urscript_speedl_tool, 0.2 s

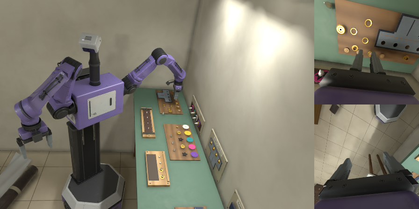R -413 763 720, 0 100 0, 72 0 69, 94. L 276 1004 1662, 0 100 -1, -10 1 99, 24. Base. Camera 1099, 7 55 83, 99 -12 0

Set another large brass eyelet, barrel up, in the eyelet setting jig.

speedl(in_tool([0.000, 0.000, 0.000, 0.00, 0.00, 0.00]), a=5) # right
rq_move(0) # right
speedl(in_tool([-0.028, 0.238, -0.004, 0.00, 0.00, 0.00]), a=5) # left
rq_move(189) # left
set_base([0.000, 0.000, 0.00])
